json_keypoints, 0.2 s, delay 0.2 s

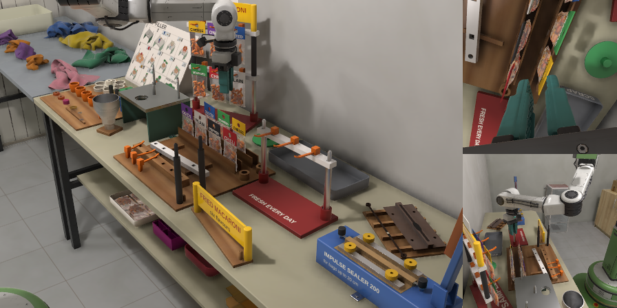R 765 135 243, 0 0 -100, 77 64 0, 18. Base. Camera 41 -1386 882, 39 80 -46, 90 -44 -2
{"arm": {"points": [764.7, 134.7, 363.0, 750.1, 122.6, 243.0, 779.1, 146.6, 242.9]}, "base": [0.0, 0.0, 0.000]}

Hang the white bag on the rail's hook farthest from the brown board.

{"arm": {"points": [758.5, 203.6, 320.5, 740.8, 196.2, 200.5, 775.7, 210.6, 200.5]}}
